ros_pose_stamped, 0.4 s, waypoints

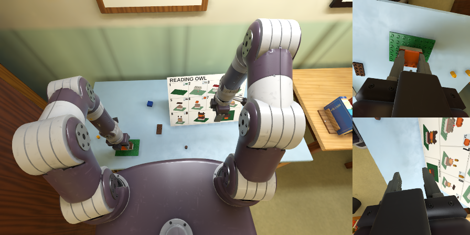R 388 -241 214, 0 0 -100, 100 -9 0, 49. L 323 236 76, 1 0 -100, 9 100 0, 31. Base. Camera 7 -7 921, 48 -5 -88, -10 -99 0
right_pose: {position: {x: 0.3876, y: -0.2414, z: 0.2136}, orientation: {x: -0.738, y: -0.675, z: -0.002, w: 0.001}}
right_gripper: {position: 0.0489}
left_pose: {position: {x: 0.3229, y: 0.2355, z: 0.0759}, orientation: {x: 0.047, y: 0.999, z: 0.001, w: 0.003}}
left_gripper: {position: 0.0306}
base: {forward: 0.0000, left: 0.0000, turn_left: 0.000}

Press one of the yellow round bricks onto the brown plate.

left_pose: {position: {x: 0.3229, y: 0.2355, z: 0.0751}, orientation: {x: 0.047, y: 0.999, z: 0.001, w: 0.003}}
left_gripper: {position: 0.0486}
